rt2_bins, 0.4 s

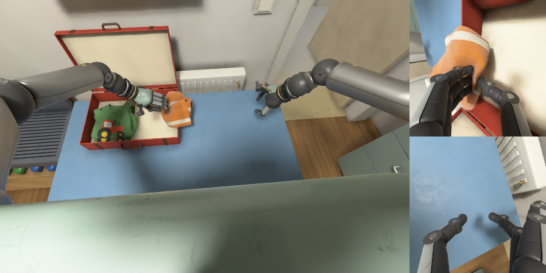R 580 -284 132, 32 30 -90, 93 -26 25, 40, tips 0 -29 145, 23 98 133, 0 28 146, -23 103 129. L 621 150 94, 0 -62 -79, 0 79 -62, 7, tips 0 7 144, 23 -17 147, 0 -17 150, -23 -17 147. Base. Head -5 64. Camera 118 -6 804, 43 -4 -90, -8 -100 0

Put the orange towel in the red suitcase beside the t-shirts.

0 128 128 128 128 128 128 173 128 128 128 128 128 128 128 128 128 128 128 128 128 136 120 122 127 128 255 128 128 128 128 128 128 128 128 128 128 128 128 128 128 128 128 128
